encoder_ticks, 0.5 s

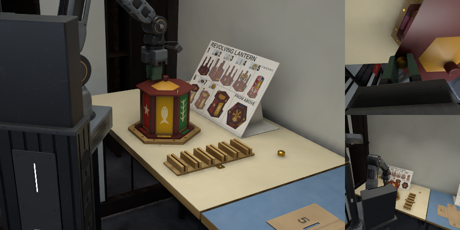R joints 43 5 127 0 48 0, 306 -231 992, 0 0 -100, -68 -73 0, 22. Torso joints 506. Base. Camera -1200 -533 1449, 92 14 -37, 16 -99 2
2539,2104,3495,2047,2591,2049,22,506,0,0,2048

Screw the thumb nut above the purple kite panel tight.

2542,2106,3493,2048,2592,2794,17,506,0,0,2048
